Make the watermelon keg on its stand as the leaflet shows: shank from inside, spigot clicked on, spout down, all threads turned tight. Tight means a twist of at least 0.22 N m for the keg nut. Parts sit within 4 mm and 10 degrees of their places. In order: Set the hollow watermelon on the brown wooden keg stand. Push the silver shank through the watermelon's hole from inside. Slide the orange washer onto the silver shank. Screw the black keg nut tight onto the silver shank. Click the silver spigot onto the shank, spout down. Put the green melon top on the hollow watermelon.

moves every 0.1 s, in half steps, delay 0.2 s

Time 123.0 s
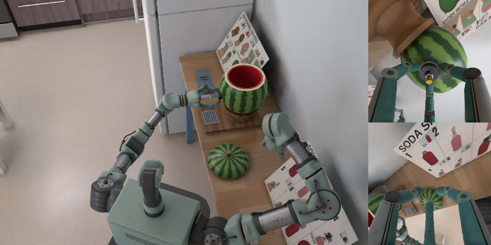C549 R582793463522594526425533443033t500475646i521512646m479512646e601765392 L532828572598500517483492598050t500533646i529484647m471484647e432846507

L496498496356500474500
L498498498356500476500
L498496498356500476500
L498496498356500474500
L496496498356500474500e510500497
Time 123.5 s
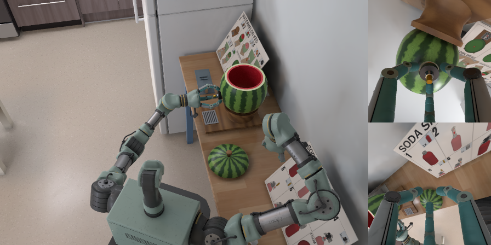C549 R582793463522594526425533443033t500475646i521512646m479512646e601766392 L532828572598500517492590543050t500533646i529484647m471483647e432846507

L496498496356500474500
L498496496356500474500
L500496496356500474500
L500496498378500478500t500496501i496502500m505503500
L500496498415500484500
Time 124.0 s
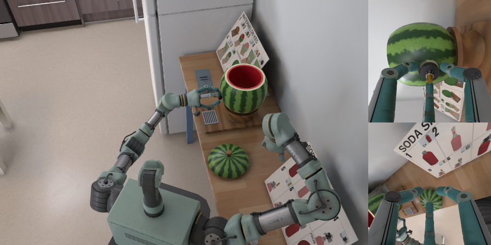C549 R582793463522594526425533443033t500475646i521512646m479512646e601766392 L532828572598500518510580441050t500533646i529484647m471484647e432846507

L500498498449500491500t500495500i495501500m505503500
L500500500468498494500t500494500i495500500m505503500
L502496500476500496500t500494500i494499500m501501500e522504495
L502498502478500496500t500500499e551518480
L502498500482500497500t500501499i495501500e557520478
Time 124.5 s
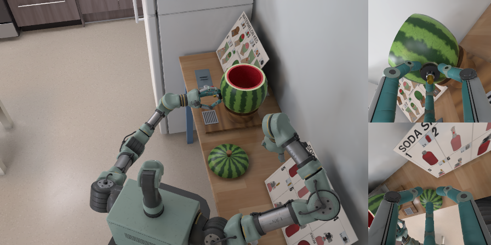C549 R582793463522594526425533443033t500475646i521512646m479512646e601766392 L532828572598500518516546412039t500527647i525487646m477486647e433847507

Li496501500
L502500498514498505500i495501500
L500500498543500509500t500498499i498500499m504503498
L500500498581500514500t500493498i494503498m509506497
L500500498612500520500t500490496i489506495m514508494
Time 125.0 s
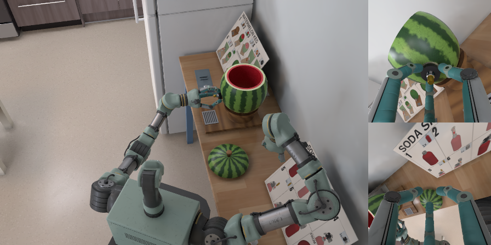C549 R582793463522594526425533443033t500475646i521512646m479512646e601766392 L532828572598500518516547413038t500529647i522488646m476486647e439850504

L500498498634500525500t500489496i487508494m514507494
L498498498642500526500i488509494m514506494
L498498498642500526500
L498498500642500526500i488510495m514505495
L498498500644500526500t500491497i489510495
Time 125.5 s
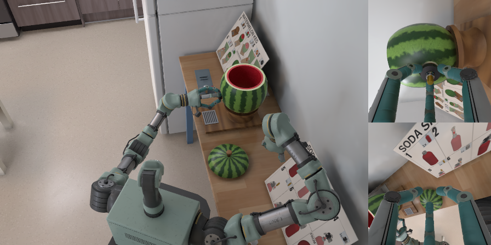C549 R582793463522594526425533443033t500475646i521512646m479512646e601766392 L532828572598500517502599486035t500527646i521488646m478488646e437849505

L498498500644500526500e504494502
L498498500644500526500
L498498498642500524500
L498498500642500526500
L498498500644500526500
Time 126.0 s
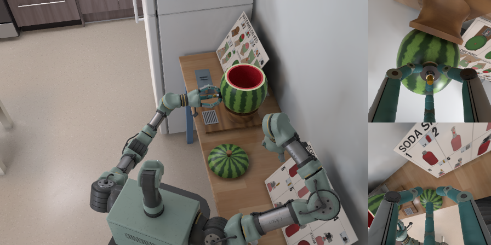C549 R582793463522594526425533443033t500475646i521512646m479512646e601765392 L532828572598500517486559580035t500527646i522488646m479488646e436848506

L498498500644498526500i488510494m513505495
L498498500644500524500
L498496500642500524500
L498496500644500526500
L498496498644500524500
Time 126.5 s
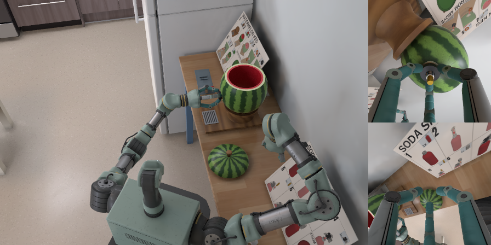C549 R582793463522594526425533443033t500475646i521512646m479512646e601766392 L532828572599500517485456589035t500527646i522488646m479487646e434847506

L498496498644500524500
L498496498644500524500e508500499
L498494498644500526500
L500494498644500526500i488511494m514505495
L500494498642500524500
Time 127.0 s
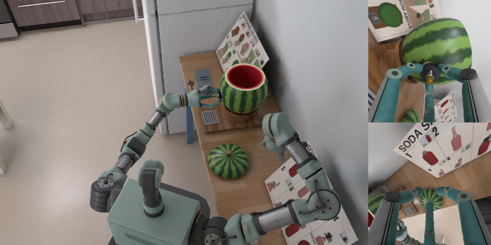C549 R582793463522594526425533443033t500475646i521512646m479512646e601766392 L532828572598500517500400503035t500526646i522488646m479487646e434847506

L500494496624500522500
L498496498599500517500t500493498i490510495m511504496
L498494496563500512500i490509495
L498494498532500506500i489509494
Lt500492497i488509494
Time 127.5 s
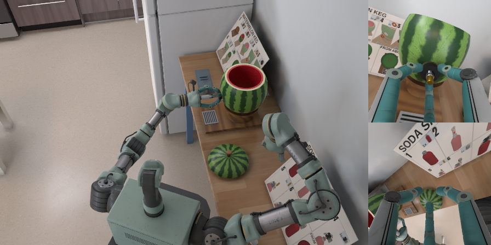C549 R582793463522594526425533443033t500475646i521512646m479512646e601766392 L532828572598500518513432427035t500527646i523489646m479487646e433847507

hold
L500496496
Li490508495m509503497
L498496496t500497499i496504498m504501499
Lt500501500i501500500m499500500
L496496496t500502500i501499500m498499500
L496496496t500503500i502499500m498499500
L494496496482500495500t500504500i503499500m497498500
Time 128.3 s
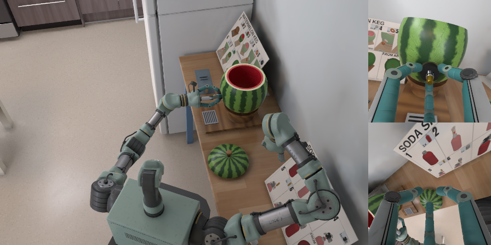C549 R582793463522594526425533443033t500475646i521512646m479512646e601766392 L532828572598500518514436424039t500528646i524488646m477486647e433847507

L494498498459500493500i504497500m494497500
L496498498425500485500i503497500
L496498498396500481500i502497500m497499499
L498496498378500478500t500501500e512500497
L498496498370500477500m500501500
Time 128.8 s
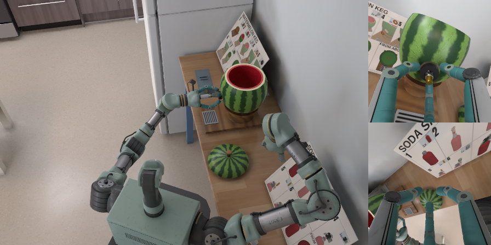C549 R582793463522594526425533443033t500475646i521512646m479512646e601766392 L532828572598500518508412453049t500532646i528485646m472483647e433847507

L498496498368500477500
L496498496368500475500
L496498498368500475500
L496498498368500475500
L498496498368500477500
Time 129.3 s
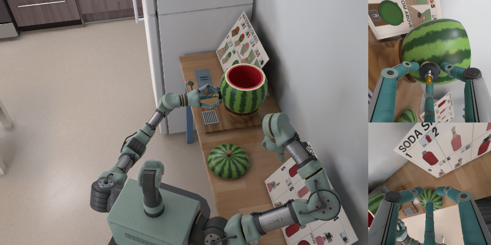C549 R582793463522594526425533443033t500475646i521512646m479512646e601766392 L532828572598500517493408537050t500533646i529484646m471484647e434847506

L496496496368500477500
L496496496368500477500e510502497
L496498498366500477500
L498496498366500475500
L498496498366500475500
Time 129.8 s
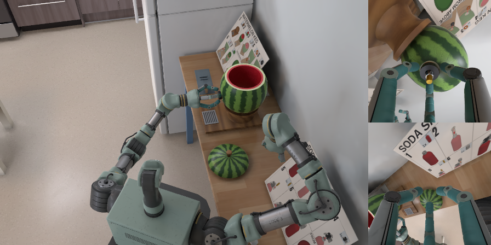C549 R582793463522594526425533443033t500475646i521512646m479512646e601766392 L532828572598500517483492598050t500533646i529484646m472484647e434848506

L500496496368500477500
L500496498370500477500t500498500i498501500m502501500
L500496498386500480500t500496500i496502500m504502500
L500496498409498482500m504502500
L500498498441500490500t500496500i496502500m504502500e514500497
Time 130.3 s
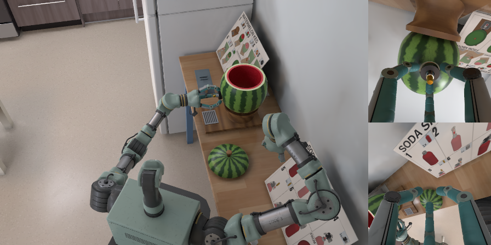C549 R582793463522594526425533443033t500475646i521512646m479512646e601766392 L532828572598500517489579561046t500531646i527485646m473484647e435848506

Lt500496500i496502500m504503500
L498496498508500501500t500496500i496502500m504503500
L498496498541500507500t500496500i496502500m501500500
L498496498575500513500t500499500i498502499m503502499
L498496498604500519500t500495498i492505497m509505496
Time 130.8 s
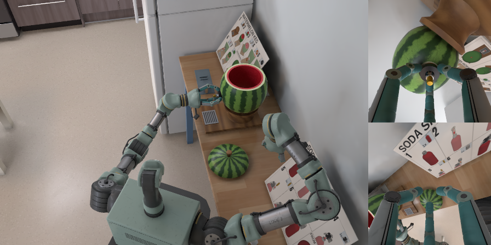C549 R582793463522594526425533443033t500475646i521512646m479512646e601766392 L532828572598500518492590543037t500527646i523487647m477487647e437849505

L498496498624500522500t500493497i490507495m513507495
L498496498632500523500t500492497m512504496
L498496498634500523500m512504496
L498498498632500525500m511503496
L498498498632500525500
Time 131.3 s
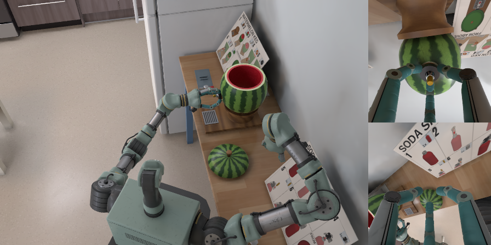C549 R582793463522594526425533443033t500475646i521512646m479512646e601766392 L532828572598500518483520596035t500526646i522487646m478488646e435848506

L498498498634500525500i491507496m511504496
L498498498634500523500
L498498498634500523500e508498499
L498498498632500523500
L498496498634500525500
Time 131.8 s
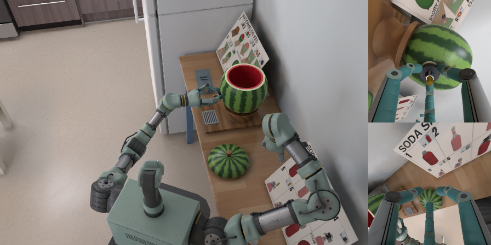C549 R582793463522594526425533443033t500475646i521512646m479512646e601766392 L533828572598500518488428568035t500526646i522487646m478488646e434847506

L498496498634500525500
L498496498634500525500i490507495m512505495
L500496496634500525500t500492498i489509495m515506494
L500496496632500525500t500491497i489510494m518506493
L500498496616502522500i488510494m519506492
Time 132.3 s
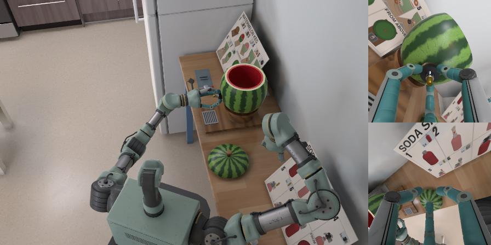C549 R582793463522594526425533443033t500475646i521512646m479512646e601766392 L532828572598500518504403476034t500524645i520487646m476488647e433847507

L498498498593502518500t500491497i489508495m515505494
L498496498559500510500t500493497i491506496m512504495
L498496498530500504500t500492497i490507495m513504495
Lt500491497i489509495m516504494
Lt500489496i488511494m518505493
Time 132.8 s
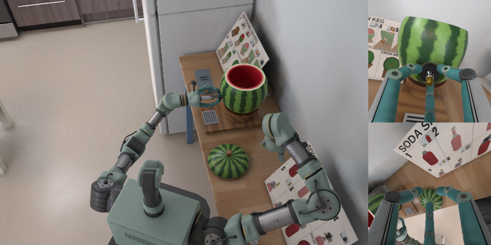C549 R582793463522594526425533443033t500475646i521512646m479512646e601766392 L532828572598500518514436424035t500526646i521487646m477489646e433846507

hold
L498498498502500502500m518504493
L498498498518500505500
L498498498541500507500
L498498498575500513500
L498498498601500517500
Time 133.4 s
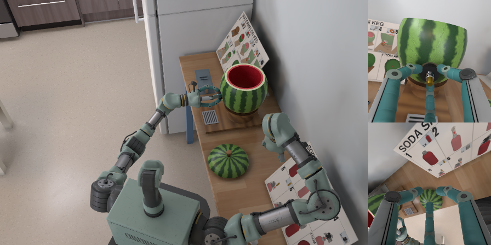C549 R582793463522594526425533443033t500475646i521512646m479512646e601766392 L533828572598500518514438423035t500525646i521487646m477489646e433846507

L498498498604500519500i489512494m519503493
L498498498589500516500i491514494m520501493
L498496498559500510500i492518494m520497494
Li493521493m519493494
Li494523493
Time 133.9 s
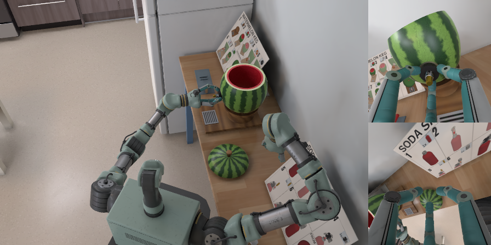C549 R582793463522594526425533443033t500475646i521512646m479512646e601766392 L533829572598500517517501402034t500525646i518481646m477495646e433846507

L498492496506500502500
hold
Lt500490496i494518495m512500496
L498494496t500496498i497506498m505500498
Lt500501500i501500500m499500500e512502497
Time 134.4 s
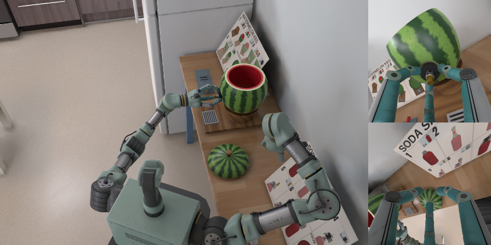C549 R582793464522594526425533443033t500475646i521512646m479512646e601765392 L532828572598500518517509402034t500527646i518482646m481487646e433846507

Lt500501500i502499500m499499500
Lt500502500i504499500m499499500
Lt500504500i505499500m498498500
Lt500504500i506500501m494497500
Li506502501m493497500
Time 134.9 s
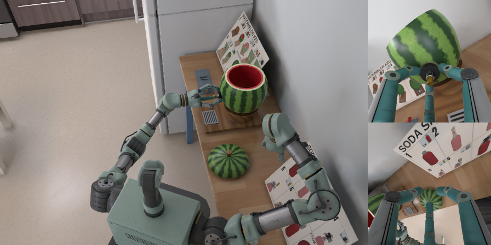C549 R582793463522594526425533443033t500475646i521512646m479512646e601766392 L533828572598500517517511402042t500530646i521480646m477486646e434846507

Li505502501m495498500
Li505502501m498499500
Li506502501
Li506502501
Li506502501
L498494496i507502501
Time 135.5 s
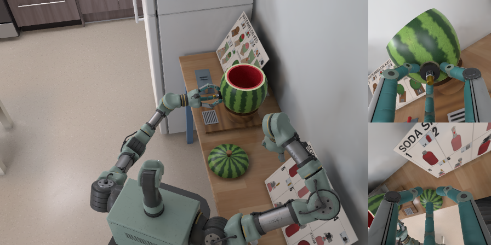C549 R582793463522594526425533443033t500475646i521512646m479512646e601766392 L532828572598500518518510402049t500533646i526483646m471483646e433847507

L494496496
L469496492
L439498486i500499500
L415498484i497499499
L409498482
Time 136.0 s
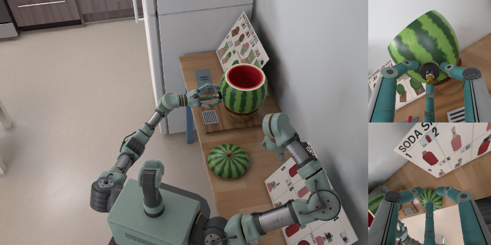C549 R583793463522594526425533443033t500475646i521512646m479512646e601766392 L529828571598500518517511402052t500533646i532485647m471483646e429848507

L425496483i498499500
L447496486
L471496490
R500498498
hold
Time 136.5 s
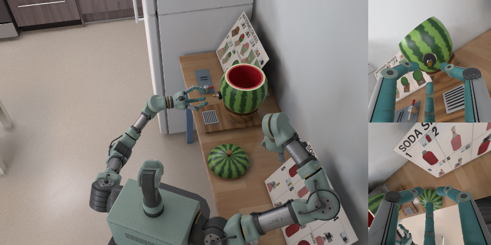C549 R582793463522594526425533443033t500475646i521512646m479512646e601766392 L514828568598500518518511402051t500533646i529483647m471483646e416852505

hold
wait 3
B503503498
B509508494
B516515490
L494502506 B524521485
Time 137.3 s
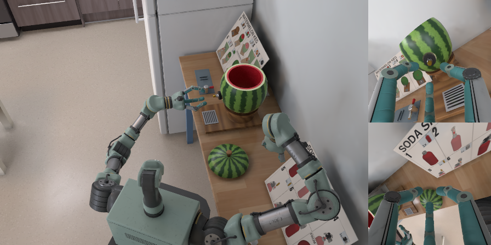C549 R582793463522594526424533444033t500475646i521512646m479512646e600766393 L514827568599500517517511402051t500533646i529483647m471483646e416852507

B531527481
B537533477
B542537474
L498496496500500500500 B546541471
B550543469
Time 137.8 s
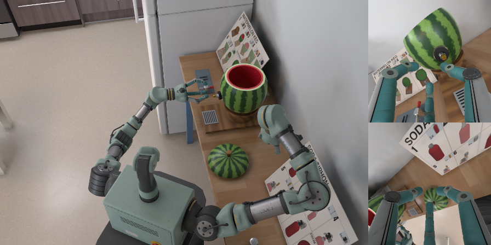C549 R580793475524594524421533449033t500475646i521512646m479512646e592765405 L518828585599500511511511401051t500533646i529483647m471483646e417852532

B553546468
B554546467
B553547467
B552546468
B550544469
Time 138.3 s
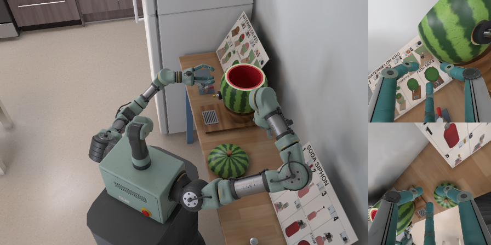C549 R577793496527594521416533458033t500475646i521512646m479512646e581766424 L529828611600500499499510401051t500533646i529483647m471483646e422852571

B547540471
B543537473
B538533477
B531528481
B524521485
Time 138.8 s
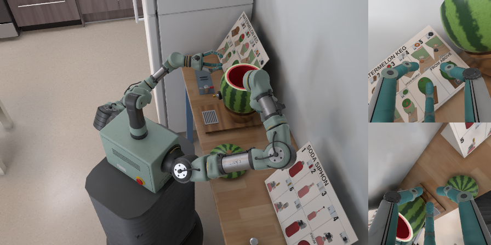C549 R576793514529594518412533467033t500475646i521512646m479512646e573766442 L541828635599500488488510401051t500533646i529483647m471483646e430852605

B517515489
B509509494
hold
hold
hold
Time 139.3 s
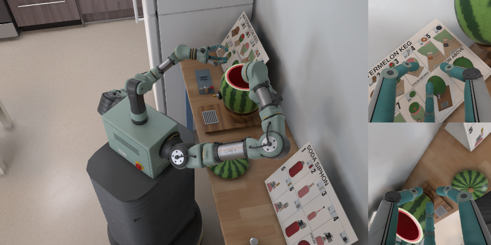C549 R577793522529594517410533471033t500475646i521512646m479512646e570766448 L546828644599500484484510402051t500533646i529483647m471483646e433852616

hold
hold
hold
hold
hold
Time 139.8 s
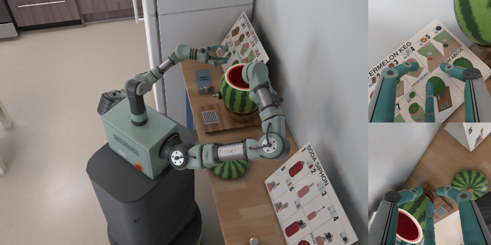C549 R577793521529594517410533471033t500475646i521512646m479512646e571766448 L546828643599500484484510402051t500533646i529483647m471483646e433852616

hold
hold
hold
L494498496497500508500t500499500i498501500m501501500
L492496492492500517500t500496499i494503498m505503499
L486494488486498534500t500497500i497501500m502501500
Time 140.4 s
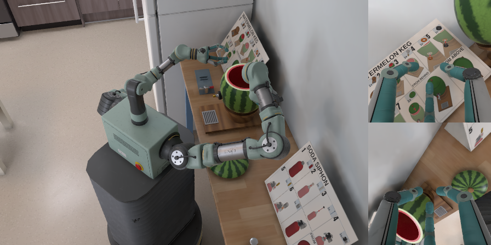C549 R577793521529594517410533471033t500475646i521512646m479512646e571766448 L546828643599500484484510402051t500533646i529483647m471483646e433852616

L482494484481496547500t500497499i496502499m504502499
L479496481477492558500t500493498i491505497m509505497
L476498480475490563500t500499500i498501500m502501500
L476498480474486567500t500502501i503498501m497499501
L476496480474482567500m495497502
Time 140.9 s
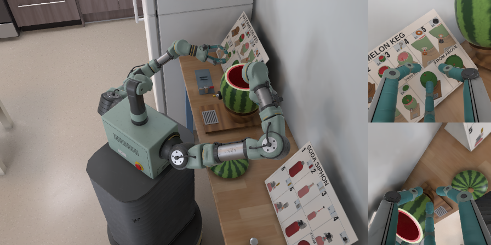C549 R577793521529594517410533471033t500475646i521512646m479512646e571766448 L544828640596523485485496401038t500528645i523487645m477486645e429842622

L477498477475478569500
L476498475477474568500
L476498473478468570500
L473500472480464570500
L472502471481458567500e564410481
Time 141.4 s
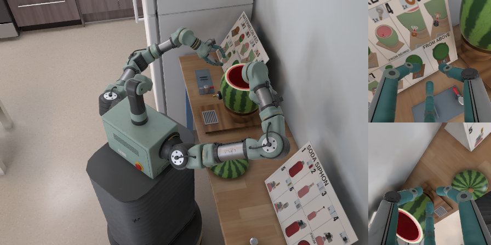C549 R577793521529594517410533471033t500475646i521512646m479512646e571766448 L538830635572568489510474404043t500529646i525485646m474485646e434815627

L470504469483452566500e567422474
L466506467484442564500
L462508462485434561500
L459512459489426555500
L456518458491422550500
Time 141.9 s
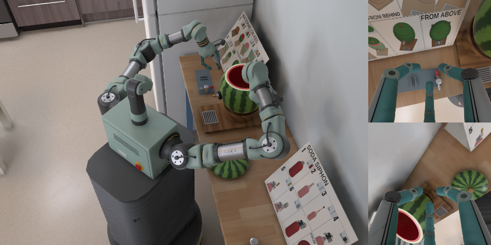C549 R577793521529594517410533471033t500475646i521512646m479512646e571766448 L531833629533594495555477420044t500529646i525485646m474485646e446798622

L460532463496430541500
L465544469499442533500
L479548481502464519500
L488542492
L494526496
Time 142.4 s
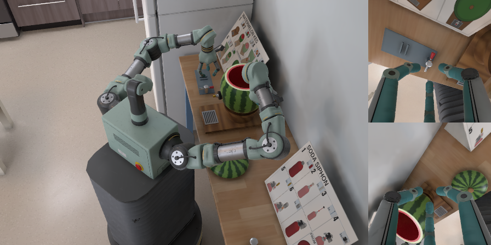C549 R577793521529594517410533471033t500475646i521512646m479512646e571766448 L523839622502600500591498459044t500529646i525485646m474485646e452795619

hold
L497500499
hold
hold
hold
hold
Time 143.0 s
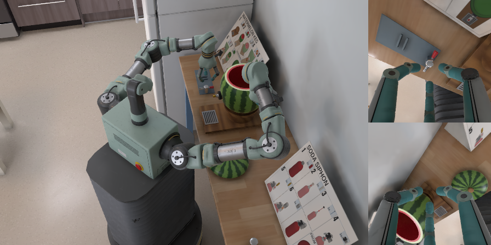C549 R577793521529594517410533471033t500475646i521512646m479512646e571766448 L522844621500600500593500463044t500529646i525485646m474485646e452797619

L496498502
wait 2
L495506498
L494518496498500501500
L493536494
L491550493e500548504
L491556493e498550505
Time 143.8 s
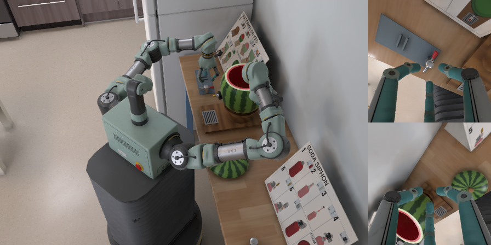C549 R577793521529594517410533471033t500475646i521512646m479512646e571766448 L522846621500600500593500463044t500529646i525485646m474485646e452800620

L492554492
L496544495
L497534497500500500500
L497524499
L497514499
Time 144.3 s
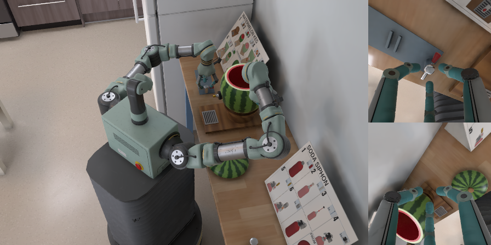C549 R577793521529594517410533471033t500475646i521512646m479512646e571765448 L521857620500600499593500463044t500529646i525485646m474485646e451808621

hold
L497500499
hold
Lt500493500i494504500m507504500
Lt500489500i491506500m510506500
Lt500489500i491506500m510506500
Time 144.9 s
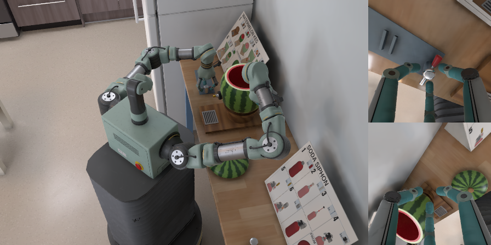C549 R577793521529594517410533471033t500475646i521512646m479512646e571765448 L521860620500600500593500463043t500529646i525485646m474485646e451810621

Lt500498500i498501500m502501500
Lt500494497i491505496m509505496
Lt500485492i480512488m520511488
Lt500477487i470517479m529516479
Lt500477487i470517479
